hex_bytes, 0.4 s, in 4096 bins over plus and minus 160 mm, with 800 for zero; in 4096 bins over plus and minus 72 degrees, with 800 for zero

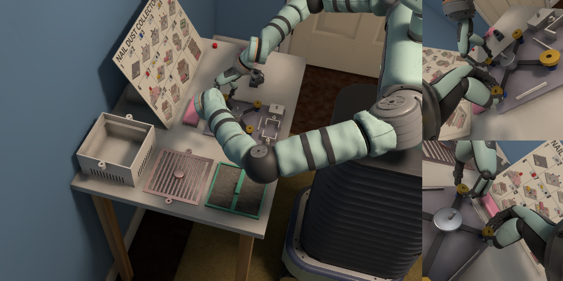R 53 1119 1074, 1 100 -1, -100 1 -6, 16, tips 12 24 104, 21 53 106, 5 53 105. L 22 1120 967, -1 100 -1, -8 -1 -100, 17, tips 15 -25 104, 20 -54 105, 5 -54 105. Base. Camera 1166, 1 78 62, 100 -1 0

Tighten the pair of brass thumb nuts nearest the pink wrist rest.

8068067F57FA7FEA9DF4F7D773B83F81887C8288018588258027FD7FE80C802AA6F5480A8B083881179981E80479B82A800800800
